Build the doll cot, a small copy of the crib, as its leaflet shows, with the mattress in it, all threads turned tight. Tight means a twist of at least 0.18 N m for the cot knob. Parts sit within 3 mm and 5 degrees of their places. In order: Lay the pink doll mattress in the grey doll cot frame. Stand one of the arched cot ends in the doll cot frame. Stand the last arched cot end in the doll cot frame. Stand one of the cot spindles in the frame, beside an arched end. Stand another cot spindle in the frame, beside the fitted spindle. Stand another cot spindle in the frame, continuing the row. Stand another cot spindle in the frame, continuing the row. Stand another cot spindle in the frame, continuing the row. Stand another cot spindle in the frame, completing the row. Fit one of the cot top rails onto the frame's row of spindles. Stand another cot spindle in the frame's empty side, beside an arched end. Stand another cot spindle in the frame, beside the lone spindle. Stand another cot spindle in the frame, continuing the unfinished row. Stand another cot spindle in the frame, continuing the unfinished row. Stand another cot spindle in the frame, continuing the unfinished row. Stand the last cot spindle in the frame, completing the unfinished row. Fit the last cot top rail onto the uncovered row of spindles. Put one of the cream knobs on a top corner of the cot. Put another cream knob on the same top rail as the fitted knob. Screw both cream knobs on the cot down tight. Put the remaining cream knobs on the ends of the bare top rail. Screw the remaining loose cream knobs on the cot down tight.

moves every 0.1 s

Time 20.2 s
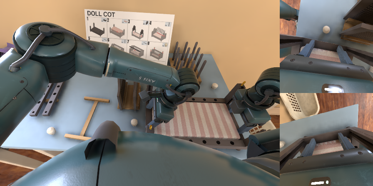C552 R590614305511599500496501400076e632543251 L509614308462592502505500600075e460536301 E488552

R508501499 L493499500
R508501499 L492499500
hold
hold
hold
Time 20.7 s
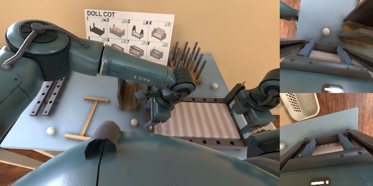C552 R592615304510599500496501400075e632543248 L506614308463593502505500600075e457535301 E488552

L500485500
R500497500 L499469500
R500485500 L496458500
R498472501500500500490 L488455500
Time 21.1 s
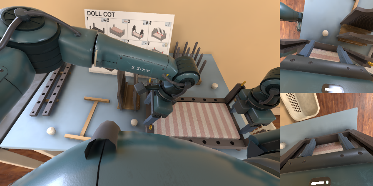C552 R592612304510599500496501400075e632543247 L506603308463593502505500600075e454529301 E488552

R490466504499498500500 L471460500
R479468508498495500483 L455470500
R462473513497489500500 L444476500
R450478517496484500490 L440477500e442479489
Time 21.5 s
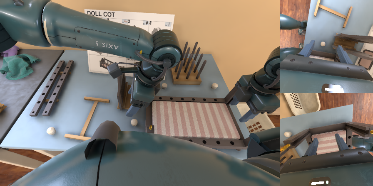C552 R583599307510599499504499400057e632541257 L489589308463593502505499600075e436519300 E488552

R443480519495480501500 L439477500
R442480519495478502490e474472572 L439477499
R441480518495476503500e466470567 L438478499
R441480519494474503497 L438478499
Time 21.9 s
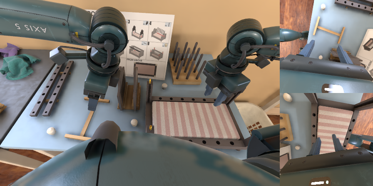C552 R559591315509599495535492407038e622530288 L463579308463593503505499600075e411512291 E488552

R441480519493473504500 L438478499
R441480519494472505500 L439477499e451493460
R441480518494471506500 L439477499e458486454
R441480518493471507500 L438476499e462489452
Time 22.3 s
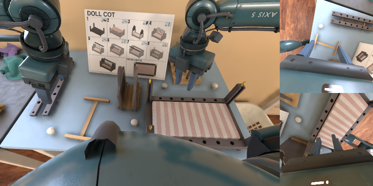C552 R537583322507599489566487426035e602521309 L441571308463593502505499600075e390508274 E488552

R441483519493472507500 L439476499e465498454
R440487519494473508500 L439477499e470504456
R439492519495474508500 L440478500e477499456
R440495519495476508500 L443479500e482501461
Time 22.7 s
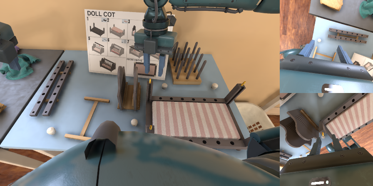C552 R509576331503598481593490464035e579519321 L412560308463593502505500600075e377508255 E488552

R440498520495478508500 L452482500e487504471
R442500519496481507500 L465488499
R454501516498487505500 L482493500
R467500512499492504500
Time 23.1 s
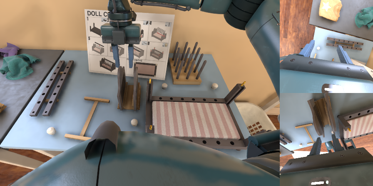C552 R485575339500597474600498492035e554523325 L397554308463593502505499600075e373510245 E488552

R483501507
hold
R501500501501500500500
L500500500
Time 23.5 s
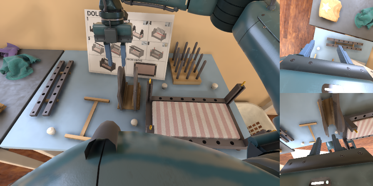C552 R481575341499596474600500495035e549524325 L397554308463593502505499600075e373509245 E488552

hold
hold
R501509503
R502518505
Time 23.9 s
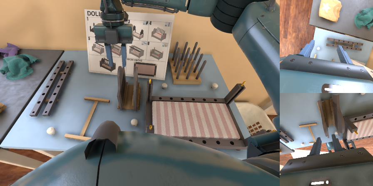C552 R481577341499597474600500495035e550524325 L396554308463593502505499600075e373509246 E488552

R502525504
R501526502
R501524500
R500520500
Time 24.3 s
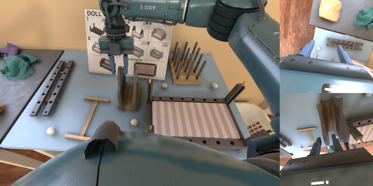C552 R482588342499597474600500495035e550530326 L396554308463593502505499600075e373509245 E488552

R500512500
R500505500
hold
R500500500500500500465
hold
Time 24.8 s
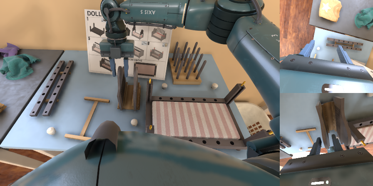C552 R482590342499597474600500495035e550531326 L396554308463593502505499600075e373509245 E488552

hold
hold
hold
hold
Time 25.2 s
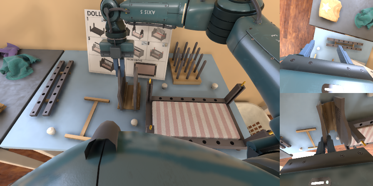C552 R481590342499597474600500495008e550531326 L396554308463593502505499600075e373509245 E488552

hold
hold
R501484500e500488499
R501468499
R506452494500500501500
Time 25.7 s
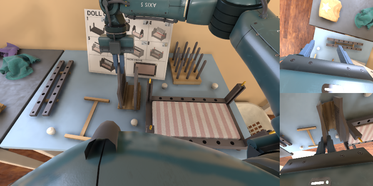C552 R482583342499597474600500495008e550527326 L396554308463593502505499600075e373509245 E488552

R512445488500500502500
R517440485500500503500
R518441483500500504500
R519445482500500505500e528475491
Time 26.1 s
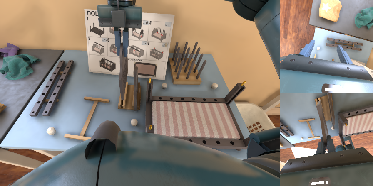C552 R488559336495597475600504495008e560516324 L396554308463593502505499600075e373509245 E488552

R521451481499500506500
R529464473499500509500
R537478465499500512500
R543486461500500513500
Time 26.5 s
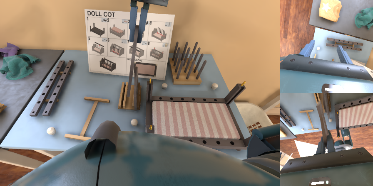C552 R500544325482595475598517495008e578512319 L396554308463593502505499600075e373509245 E488552

R545489459500500513500e566511472
R540496463499499511500e557514471
R533504469499499508500e546516473
R521514480499500504500e530515481
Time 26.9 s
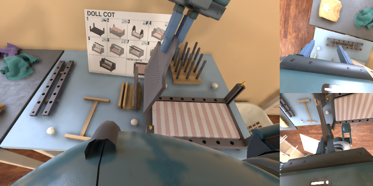C552 R515542311468592476595532496008e602518307 L396554308463593502505499600075e373509246 E488552

R511521490499500502500e518512488
R504516497
hold
hold
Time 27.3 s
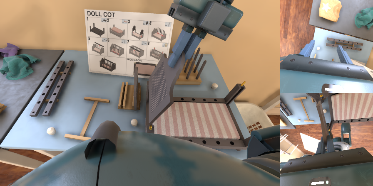C552 R520548307466591475594534496008e607521304 L396554308463593502505499600075e373509245 E488552

R500500500
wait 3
R501505502501500500500
R502511504502500501500
R501514503
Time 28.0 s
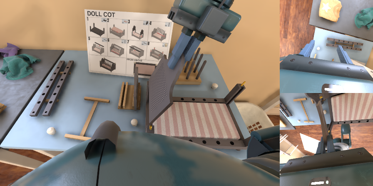C552 R520550307466591476594534496008e608522304 L396554308463593502505499600075e373510245 E488552

R500513501
R500511500
R500508500
R500506501
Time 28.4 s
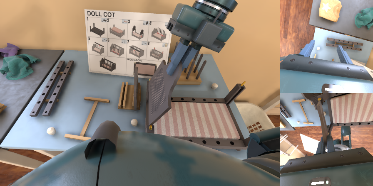C552 R520556308465591476594535496008e609525303 L396554308463593502505499600075e373510245 E488552

R500505500
R501504500
hold
R501501500500500498500
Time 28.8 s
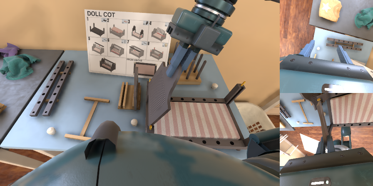C552 R520557308465591476594535496008e609525303 L396554308463593502505499600075e373510246 E488552

R499500500500499495500
R493498500500500491500
R488497500500501486500
R485498500500500484500
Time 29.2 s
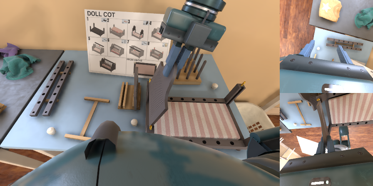C552 R517556308475594476597525496008e602522308 L396554308463593502505499600075e373510245 E488552

R485499500500499485500
R485500501500500486500
R486501501500500487500e465484514
R490503500500500491500
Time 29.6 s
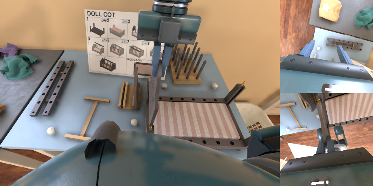C552 R511556308494597475600505496008e587515316 L397554308463593502505499600075e373509246 E488552

R494504500500500495500
R497503500
hold
R500500500
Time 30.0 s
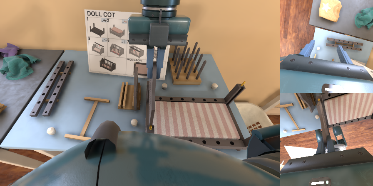C552 R509558308499597475600500496008e583514318 L396554308463593502505499600075e373510245 E488552

hold
R500501500
R500510500
R500520500
R500527500
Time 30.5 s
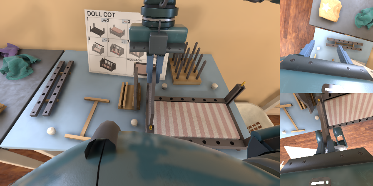C552 R509563308498597475600501496008e584517318 L396554308463593502505499600075e373510245 E488552

R500528500
R500528500
R500528501e501511502
R500528500e499511502
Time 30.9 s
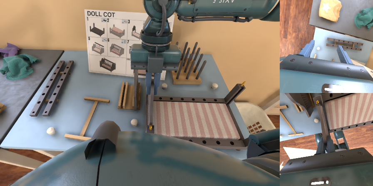C552 R509575308498597475600500496008e584522319 L396554308463593502505499600075e373509245 E488552

R500525500e500511502
R500519500e501507501
R500512500
R500506500
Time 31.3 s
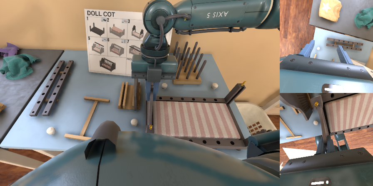C552 R509582308498597475600501496008e584525320 L396553308463593502505499600075e373509246 E488552

hold
hold
R500504500500500500527
hold
hold
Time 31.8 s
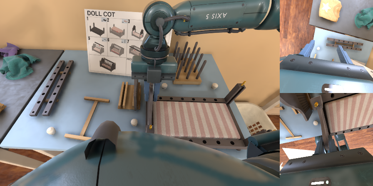C552 R509583308499597475600500496019e584525320 L396554308463593502505499600075e373509245 E488552

hold
hold
hold
hold
hold
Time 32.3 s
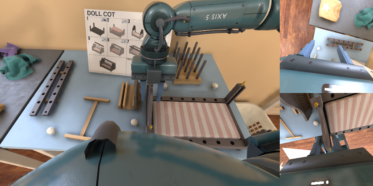C552 R509583308498597475600501496035e584525320 L396553308463593502505499600075e373509245 E488552

R500485500
R501470501
R505461504
R511462510
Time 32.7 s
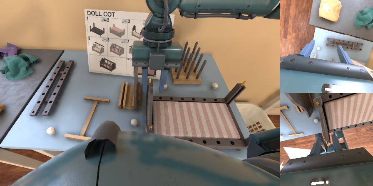C552 R510570309498597475600501496035e585521319 L396553308463593502505499600075e373509246 E488552

R524467521
R537473531e527494485
R543477536e527496484
R542478535
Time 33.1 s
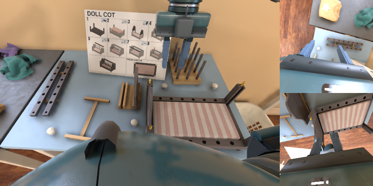C552 R523560320498597475600501496035e594519313 L396554308463593503505499600075e373509245 E488552

R535482529
R526487521
R514493512
R505497505
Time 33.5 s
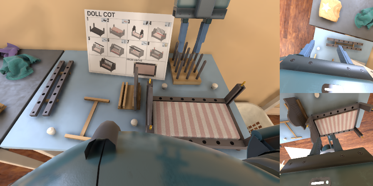C552 R535554330498597475600501496035e599519310 L396554308463593502505499600075e373510245 E488552

hold
hold
hold
B500500494
B500499484
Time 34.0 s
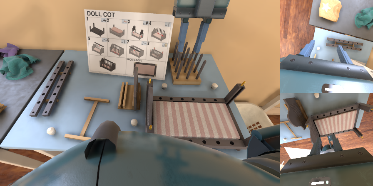C552 R535554330498597475600501496035e600519310 L396554308463593502505499600075e373509246 E488552

B500498472
B501497461
B501496451
B501495441
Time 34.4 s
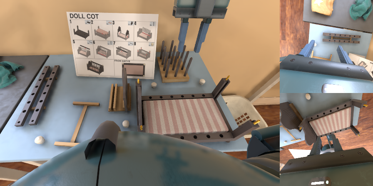C552 R535554330499597475600500496035e601519308 L396554308463593502505499600075e374510248 E488552

B501495433
B502495427
B502494423
B502494420
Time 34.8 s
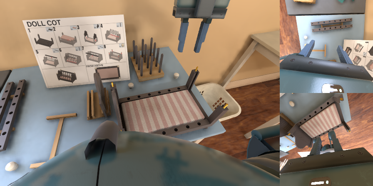C552 R535554330498597475600500496035e600519310 L397554308463593502505499600075e373509245 E488552

B501494419
B501494421
B501494423
B502495429
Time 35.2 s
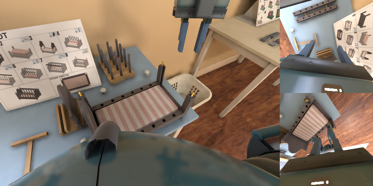C552 R535554330498597475600501496035e599519310 L396554308463593502505500600075e373509246 E488552

B502495434
B501496442
B501496452
B501497461
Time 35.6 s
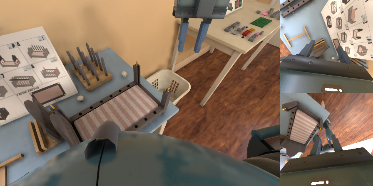C552 R535554330498597475600501496035e599519310 L396554308462593502505500600075e373509246 E488552

B501498472
B500499483
hold
hold
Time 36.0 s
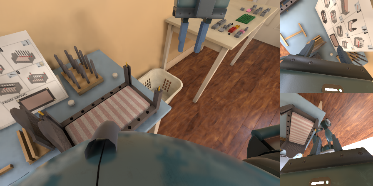C552 R535554330498597475600501496035e599519310 L396554308462593502505499600075e373509246 E488552

hold
hold
hold
R514500506 L504508496496506496491
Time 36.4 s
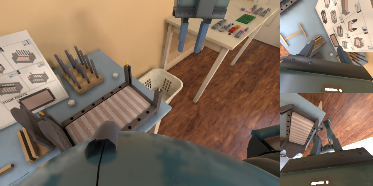C552 R535554330498597475600500496035e599519310 L396554308463593502505499600075e373509245 E488552

R530500512e514500489 L509517492493513492481
R545499519e521498482 L513522490490519488500
R552498521e521498481 L514522489488524484486
R546499519e516500485 L514522489488525481500
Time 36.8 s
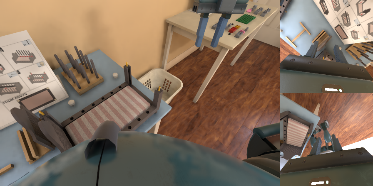C552 R551554337498597475600501496035e607519304 L401562304478598497531510594048e371514243 E488552

R534500514e510500490 L514521489489525480490
R518500507e505499494 L514522489491524478500
R506500503 L514521488492522478497
L512520489494518481500
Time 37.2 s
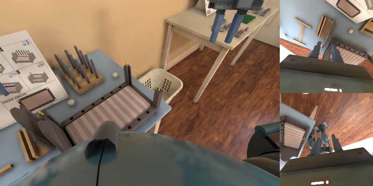C552 R561554340498597475600501496035e610519301 L407571299506599486564507576035e368521240 E488552

L511516491497513486500
L506509495498506492500
L502503498
hold
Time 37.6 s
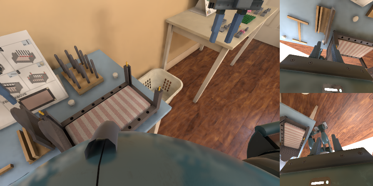C552 R561554340498597475600501496035e610519301 L410575297518597481573500568035e367524239 E488552

hold
L500500500
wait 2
L501509499501501500500
L502519498501502500500
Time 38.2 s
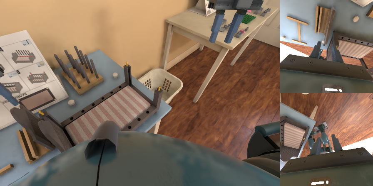C552 R560554340498597475600501496035e610519301 L410578296517597481574500567035e367524239 E488552

L501525498
L500526499
L500524500
L500521500
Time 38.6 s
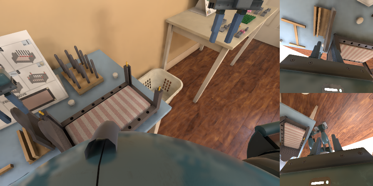C552 R560554340498597475600501496035e610519301 L411588296517597481574500567035e367527239 E488552

L500512500e501499503
L500504500
hold
L500500500500500500465
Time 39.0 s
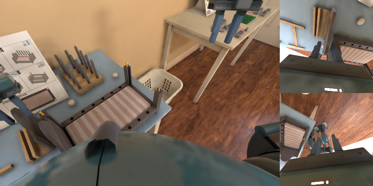C552 R560554340498597475600501496035e610519301 L411591296517597481574500567035e367527240 E488552

hold
hold
hold
hold
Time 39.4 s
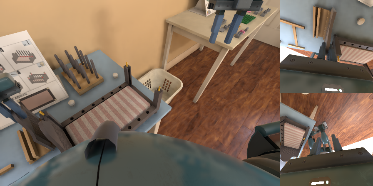C552 R560554340498597475600501496035e610519301 L411591296517597481574500567008e367527240 E488552

hold
hold
hold
L500486500
L500469500
